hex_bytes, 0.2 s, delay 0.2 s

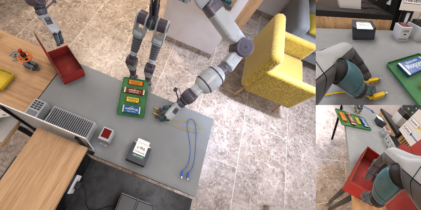R -478 1043 892, -4 100 -2, 59 0 -81, 31, tips 21 32 153, 30 84 154, 6 83 154. L 219 1172 460, -57 80 15, 25 0 97, 7, tips 23 -37 154, 24 -75 155, 8 -55 93. Base. Camera 1992, 17 90 41, 98 -18 0

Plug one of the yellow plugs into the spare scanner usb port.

800800800800800800BC5800800800800800800800800800800800800800800800FEF8037DC80280E832802800800800800800800
